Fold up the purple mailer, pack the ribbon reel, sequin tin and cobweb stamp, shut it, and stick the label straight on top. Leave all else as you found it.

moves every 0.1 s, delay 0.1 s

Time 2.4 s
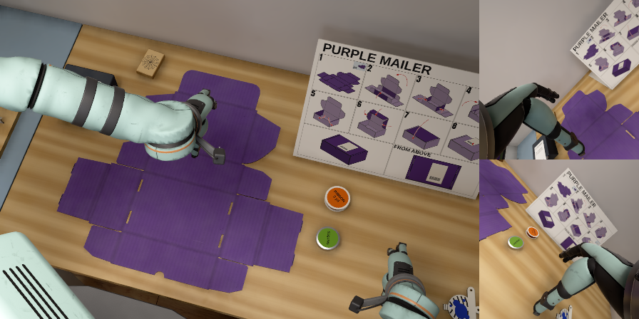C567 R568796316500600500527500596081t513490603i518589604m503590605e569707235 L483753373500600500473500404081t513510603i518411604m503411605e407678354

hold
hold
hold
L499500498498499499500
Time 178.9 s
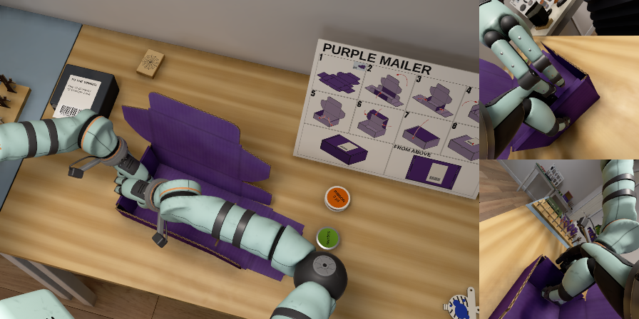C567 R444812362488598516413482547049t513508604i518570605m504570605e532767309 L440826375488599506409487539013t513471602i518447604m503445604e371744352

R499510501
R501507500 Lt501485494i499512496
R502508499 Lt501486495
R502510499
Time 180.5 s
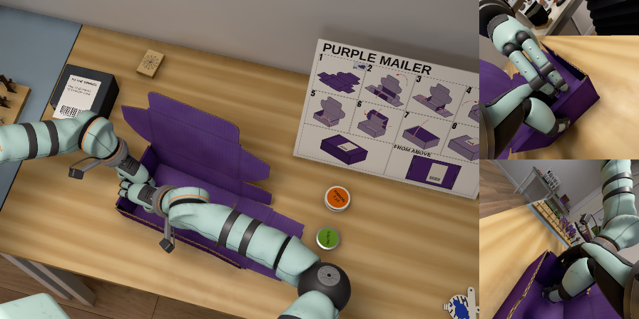C567 R445816361484597519414477546054t512508604i517579605m504570605e534772306 L440826375488599507409486539013t513472603i517448604m504446604e372744352

Ri501472499
R500517501i501471498 L496509502
Ri501469498 L496510502
Ri501469497 L496511502
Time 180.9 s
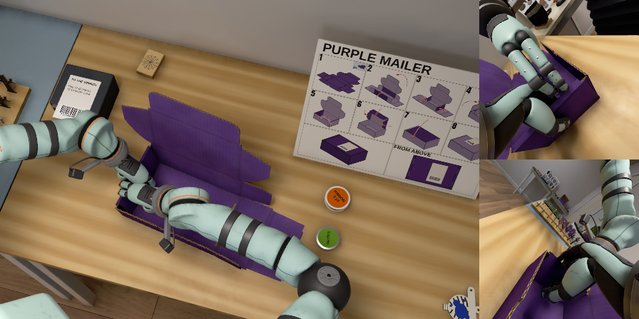C567 R445816361483597519415476546053t512508604i517578605m504570605e534772306 L440826375488599507409486539013t513472603i517448604m504446604e372744352

Ri501467497 L496511502
Ri500467496 L496512502
Ri500466495
Ri500465495
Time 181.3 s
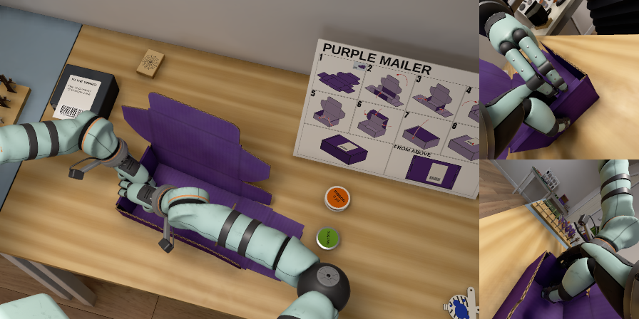C567 R445816361483597519415476546053t512508604i517576605m504570605e534772306 L440827375488599507409486539012t512472603i517448603m504447604e372745352

L496511502
Ri501465494
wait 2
Ri500465493
R501518500497500493500i500465493 L496511502499500501500
hold
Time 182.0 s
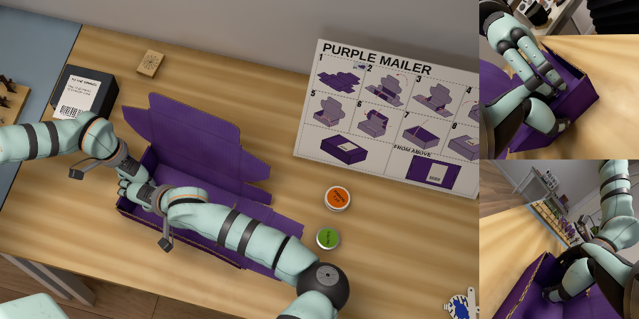C567 R445816362483597519415476547052t512508604i518575605m504570605e534772306 L440827375488599507409487539012t512472603i517448603m504447604e372745352

Ri500465493 L496512502
hold
L497512502
hold
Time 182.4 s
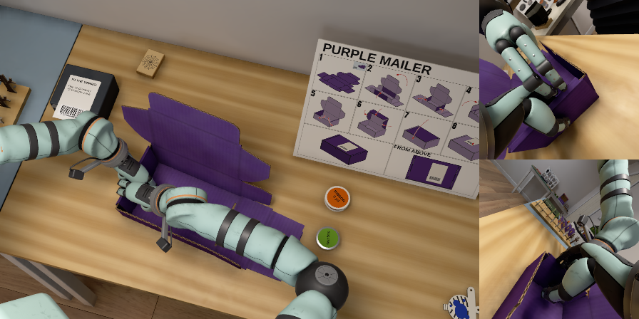C567 R444816362483597519415476547052t512508604i518574605m504570605e534772306 L440828375488599506409487539012t513472603i517448603m504447604e372745352

hold
R502514499 L496509502t503482493i500512496m500504498
R501509500 L496506502t504472486i500519493m500508497
R500505500 L496504502t504471485i500520492
R500502499 L497502501t504471485m500509497
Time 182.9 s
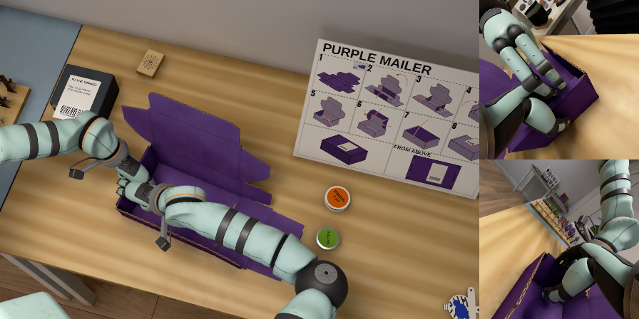C567 R444815362485597518415478547050t512508604i519571605m504570605e533771307 L440828375488599506409487540011t513471602i519448604m504447604e372745352

R500498498i498470493 L497502500i498521491m500509496
R501495497 L498502501m500510496
R501497498i498483494 Lt501474486i501523490
Ri500514504 Lt498473485i498522490m500505498
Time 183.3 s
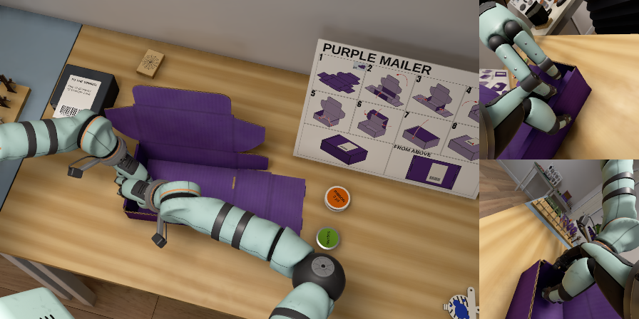C567 R443814362488598517414481547037t512508604i518546601m504570605e532769308 L440827376488599506409487539009t518470602i519447604m504450603e371744352

Ri500525506
Ri500525505
hold
hold
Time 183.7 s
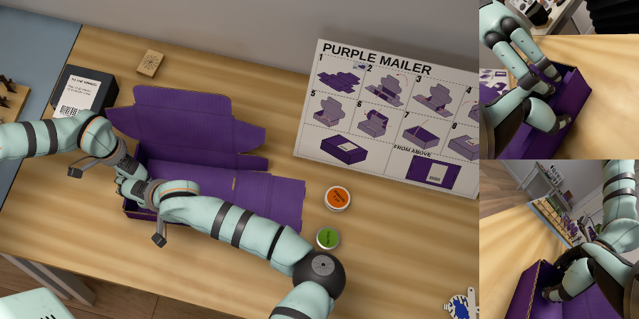C567 R443813362489598517414482547046t513508604i518564605m504570605e532768309 L440827375488599506409486539009t516470602i514448604m504450603e371744352

Ri500503500 Lt498473485
hold
R500499499
hold
L500499499500500500500
Lt497473485i502522490
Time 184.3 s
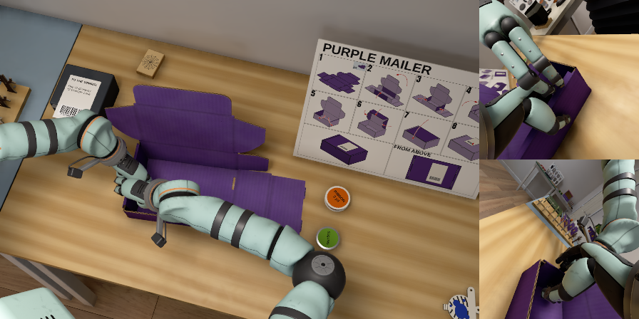C567 R443813362489598516414482547050t512508604i518571605m504570605e532768309 L440827375488599506409486539009t516470602i514448604m504449603e371744352

hold
hold
Li499521490m500505498
R500500499500499500500 Lt500480490i498513494m500505498
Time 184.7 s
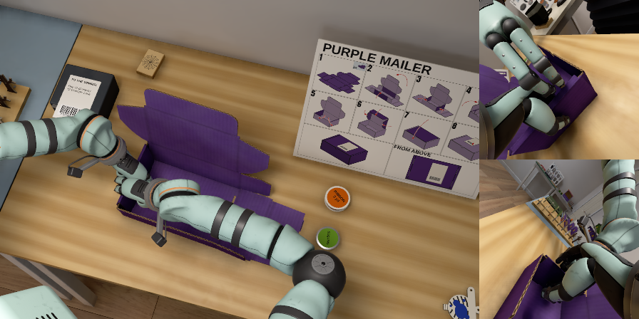C567 R443814362489598516414482547050t512508604i518571605m504570605e532768309 L440827376488599506409487539009t512470602i519450604m504448603e371744352

R502500500500493500500 Lt502494498i499503499m500503499
R504500501500488500500 Lt503500500i501498500m500501500
R505501502500486501500 Lt503501500i501498500m500499500
R505501502500486501500 Lm500500499
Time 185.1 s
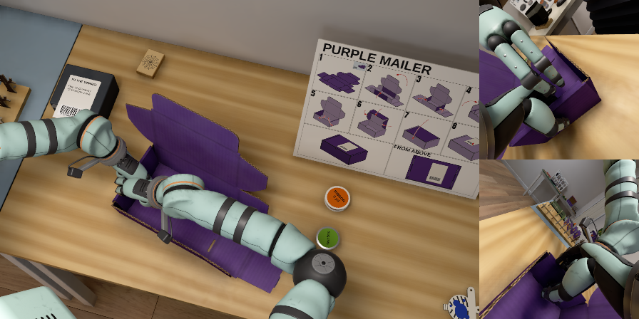C567 R444814363487598515409482538050t512508604i518571605m504570605e532767309 L440827375488599506409487539013t511473603i518449604m504447603e371744352

R503502501500489500500 Lm500500499
R502503500500493500500 Lt501501501i499497501m500497502
R501504499500496500500 Lt501496500i499500500m500499502
R501504499 L500500499500499500500t501490498i499505499m500501501
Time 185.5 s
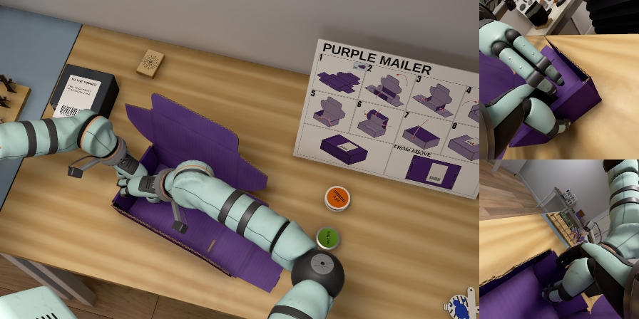C567 R446815364484598513404482523050t512508604i518571605m504570605e531768309 L440827375488599506409487540016t512475603i518446604m504445603e371744352

R502504499 L500503499499494499500t502485495i499509497m500505498
R502505499 L500506500499489498500t501487496i500508498
R502504499 L501506500499487497500t501491498i500504499m500504499
R502504498 L501505500499487497500t501493498i500501500m500502500
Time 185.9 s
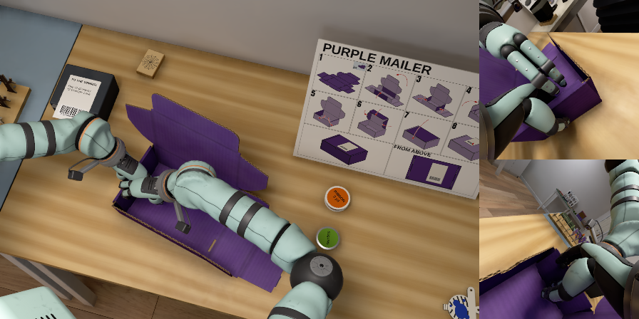C567 R447818364484598512404482521050t512508604i518571605m504570605e531771308 L440829375489599503405489529010t512471603i518450603m504447603e369745351

R503504499 L501504500500492498500t502494499i500499501m500501501
R503503500 Lt502496499i500498501m500500501
R501501499 Lt502498500i500497501m499499501
Lt502499500i500497501
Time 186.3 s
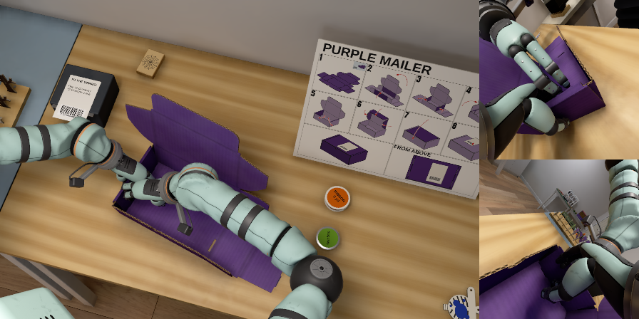C567 R447820364484598512404482521050t512508604i518571605m504570605e531772308 L440829376492600502402491520012t511472603i518449604m504446604e368745351

Lt501500500
Lt501500500i500498500
Lt501501500m501500500
Li500498500
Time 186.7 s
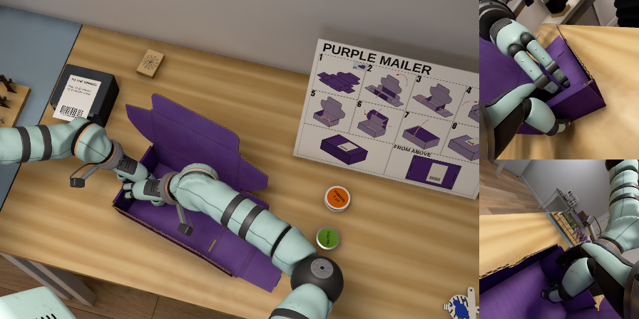C567 R447820363484598512404482521050t512508604i518571605m504570605e532772308 L440830376492600502402492520016t512474604i518446605m503444605e368745351

hold
Lt501496500i500502500m500502499
Lt501495499m499503499
Lt500497500i500502500
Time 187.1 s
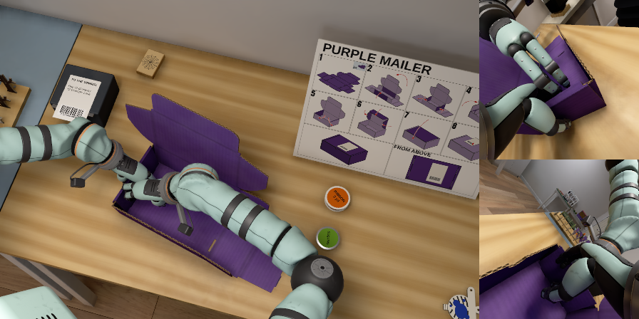C567 R447820363484598512404482521050t512508604i518571605m504570605e532772308 L440830376492600502402491520017t512474604i518446605m504444605e368745351

Lt500498500m500502500
Li500499500
R501498498 L499499498
Lt501497499i500501500m500503499
R500498498 Lt501498499i500501500m500502499
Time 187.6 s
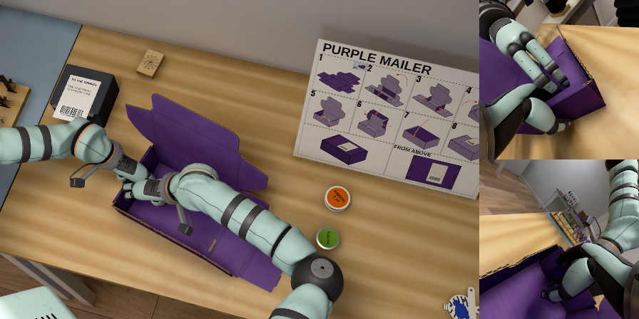C567 R448820363484598512404482521050t512508604i518571605m504570605e532772308 L440830376492600502402491520016t512474604i518446605m504444605e368745351

Lt501499500i500500501
L500499498t501500500i500499500m500502500
hold
R499496497500504500500 Lm500501500
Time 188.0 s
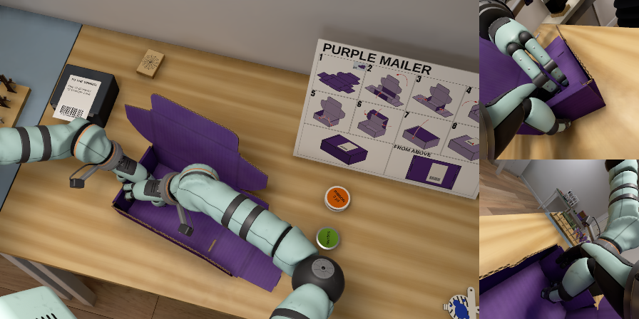C567 R448820363484598512404482521050t512508604i518571605m504570605e532771307 L440830375492600502402491520017t512474604i518447605m504444605e368745351

R498493495500511500500 Li500499500
R497491493500514500500
R497490492500515500500
R496489492500515500500 Lt501500500
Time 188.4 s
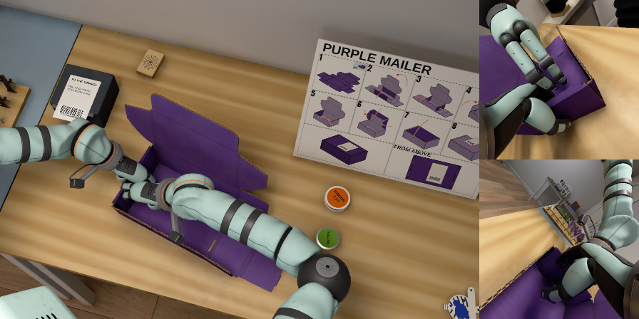C567 R447816361487598515410482540050t512508604i518571605m504570605e535767307 L440830375492600502402491520018t512475604i518446605m504444605e368745351

R496490493500514500500
R491491498500511500500
R484493504500506500500
R485498506 Lt500499500
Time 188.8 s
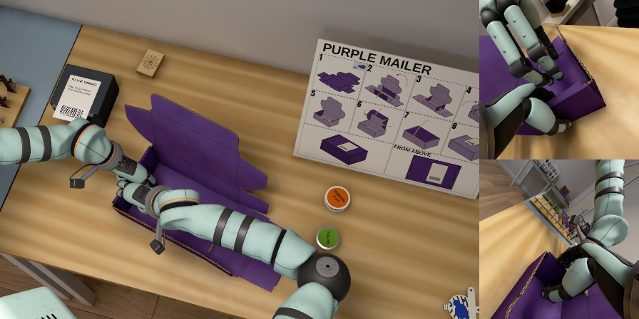C567 R444813360490598517417482553050t512508604i518571605m504570605e534768308 L440830375492600502402491520018t512475604i518446605m504444605e368745351

R493504502 Lt500498500
R499507499
R501507498
R502507498
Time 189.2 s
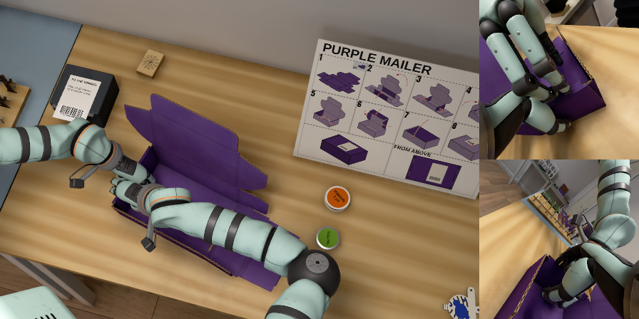C567 R441815362490598517418482554050t512508604i518571605m504570605e530769309 L440830375492600502402491520018t512475605i518446605m504444605e368745351

R502509498i500499500m500500501 Lt501499500
R502511498
R503512498i500497500
R503513499i500496501
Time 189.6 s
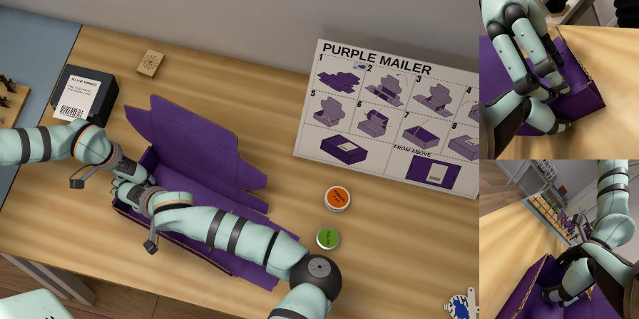C567 R441816361488597519418479553053t512508604i518574605m503573604e531771308 L440830375492600502402491520018t512476605i518446605m504444605e368745351

Ri500494501m500497502
Ri500493501
Ri500492501m501496502
Ri500491500m501495502
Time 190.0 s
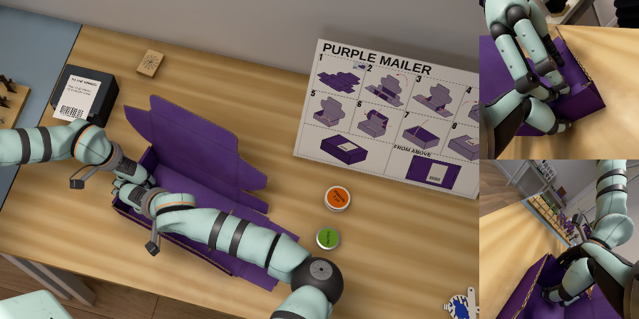C567 R441816361487597519418478553053t512508604i517575605m503573605e531772308 L440830375492600502402491520019t512476605i518446605m504444605e368745351

hold
Ri500490500m501495502 L500499500500504500500
L500499500500510500500
Ri500490500 L500499501500513500500
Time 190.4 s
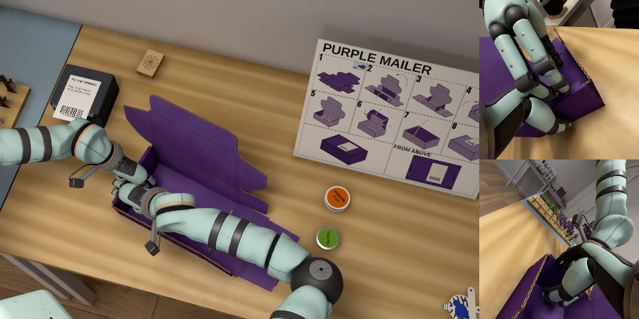C567 R441816361486597520418478553052t512508604i518573605m503572605e531772308 L440830375492600503403491525018t512476605i518446605m504444605e368746351

Ri500489500m501495502 L499499501500514500500
L500499501500514500500
Ri500488500 L500499500500515500500
R502512499 L500499500500511500500
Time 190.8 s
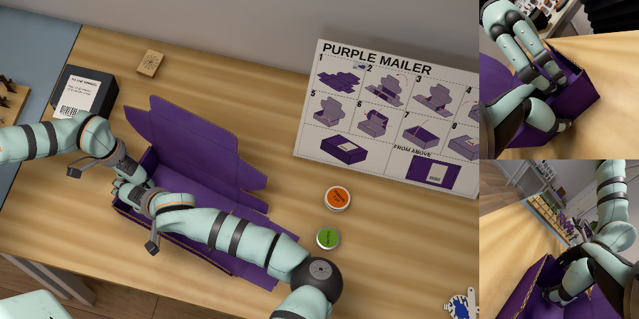C567 R441816361487597520418478553051t512508604i518573605m503571605e531772308 L440830375493600504411491545018t513475605i518445605m504444605e371749351

Ri500488500
hold
Ri500487499
hold
Ri500487499
Ri500487499
L500499501
Ri500486499m501497501 L500499502
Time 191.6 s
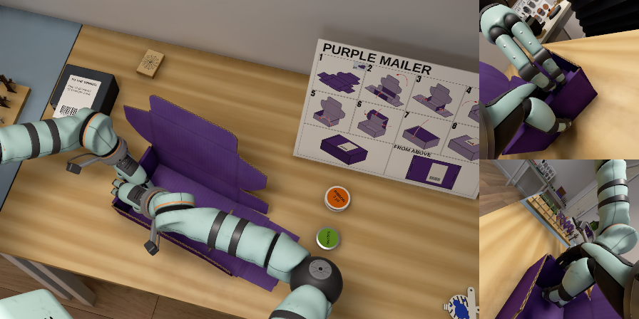C567 R441816361487597520418478553050t512508604i518572605m503570605e531772308 L440830375493600505414491551018t513475605i518445605m504445605e372749352

hold
hold
Ri500485499m500499501 Lt500502500
Rm499502500 Lt500496500i500499500m500503500
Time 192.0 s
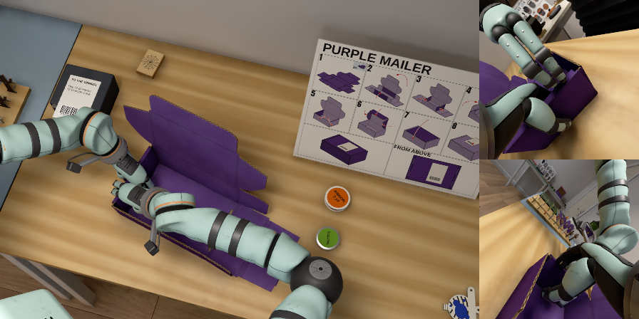C567 R441816361486597519418478553050t512508604i517573605m504568606e531772308 L440830376493600505414491551017t513475605i518445605m504445605e372750352

R502510499i501483499m499503499 L499499500t500495500m500504500
R501509498 L498499501m500504500
Ri501482499m500503499 L498499501t501492497i500505499m500502499
L498499501t502479491i499514496m500506497
